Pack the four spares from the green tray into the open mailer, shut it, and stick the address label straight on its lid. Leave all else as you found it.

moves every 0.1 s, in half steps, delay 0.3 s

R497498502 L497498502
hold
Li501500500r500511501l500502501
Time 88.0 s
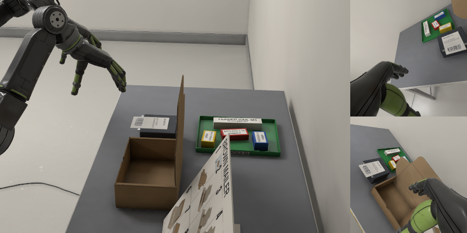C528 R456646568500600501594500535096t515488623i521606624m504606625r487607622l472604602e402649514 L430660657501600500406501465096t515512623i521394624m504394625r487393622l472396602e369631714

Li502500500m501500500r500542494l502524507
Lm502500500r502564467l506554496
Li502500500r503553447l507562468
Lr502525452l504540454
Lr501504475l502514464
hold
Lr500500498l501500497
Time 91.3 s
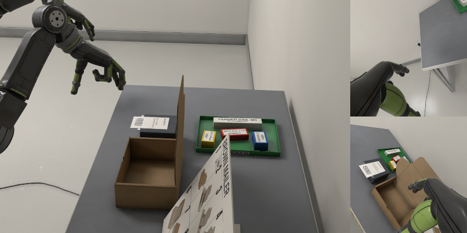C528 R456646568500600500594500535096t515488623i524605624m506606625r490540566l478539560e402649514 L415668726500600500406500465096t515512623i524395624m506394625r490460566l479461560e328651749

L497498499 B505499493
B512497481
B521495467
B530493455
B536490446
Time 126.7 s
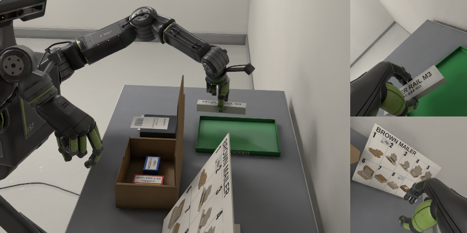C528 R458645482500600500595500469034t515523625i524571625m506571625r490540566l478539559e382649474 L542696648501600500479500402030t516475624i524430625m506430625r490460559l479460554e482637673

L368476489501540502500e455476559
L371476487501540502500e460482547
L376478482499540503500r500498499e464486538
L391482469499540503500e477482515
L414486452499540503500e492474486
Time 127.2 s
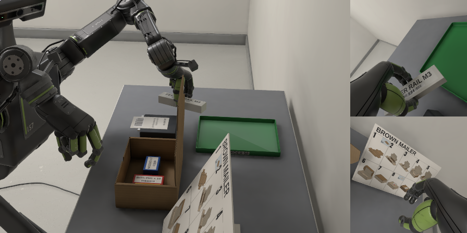C528 R458645482500600500595500469034t515523625i524571625m506571625r490540566l478539559e382649474 L509691645501600500446501416030t516475624i524430625m506430625r490459556l478459551e470629693

L442490425501540502500e511468450
L468496401501540502500e523468426
L489500382499542503500e529474408
L502502373499542503500e531482400
L508502370499542503500e528490398
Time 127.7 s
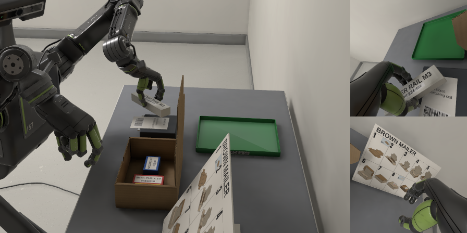C528 R458645483500600500595500469034t515523625i524571625m506571625r490540566l478539559e382649474 L486687631502600500419502441030t516475624i524430625m506430625r490457556l478459551e465623693

L508504367498542501500e524500400
L509504369497540499500e520506404
L508502367497542499500e516512406
L508502367498542501500e511516409
L509502372498540501500e509520413
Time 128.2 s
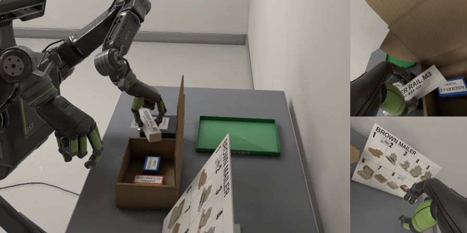C528 R458646482500600500595500469034t515523625i524571625m506571625r490540566l478539559e382649474 L487688597500600501403501476030t516475624i524430625m506430625r490457556l478459551e473619666

L506502412497528499500e504516441
L502500462
hold
hold
L500528504496502500500
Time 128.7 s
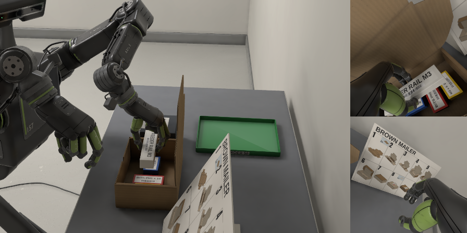C528 R458646482500600500595500469034t515523625i524571625m506571625r490540566l478539559e382649474 L489689569500600502400500506030t516475624i524430625m506430625r490457556l478459551e475623644

L503560505494504501500
L503570505
L499560503t501480494i499510497m500510496
L497542502t500493499i499504499m500503499e506514485
L497522502t500501500i500499500m500499500e501504490
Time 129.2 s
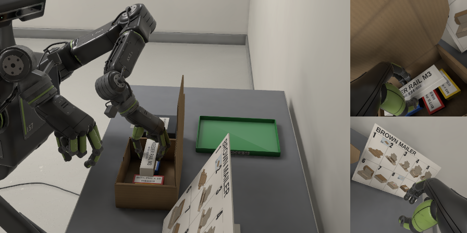C528 R458646482500600500595500469034t515523625i524571625m506571625r490540566l478539559e382649474 L490698568500600498400500508030t516475624i524430625m506430625r490457556l478459551e478626644

Lt500503500i500497500m500497500e500502496
Lt500504500i500495500m500495500
Lt500507500i500493500m500493500r500502504l500500503
Li500496500m500496500l500501503
L499498503t500503500r500502507l501502506
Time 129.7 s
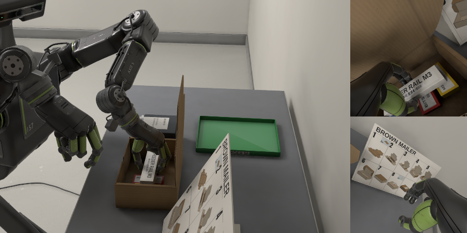C528 R458646482500600500595500469034t515523625i524571625m506571625r490540566l478539559e382649474 L489706568500600498400500509035t516478624i524428625m506428625r490457556l478459551e480630642

Lr500500504l500501504
L499480503r500500504l500500503
L499444503r500500502l500500502
L499418503r500500502
L497412504r500500502
